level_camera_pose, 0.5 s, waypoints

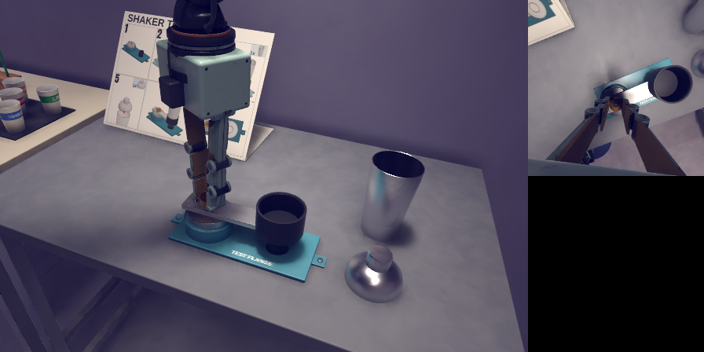R -75 378 506, 0 100 0, 64 0 -77, 31. Camera 467, 3 56 83, 100 -5 0
R481594377500600500564500423031

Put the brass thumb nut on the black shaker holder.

R481594377500600500553500415000
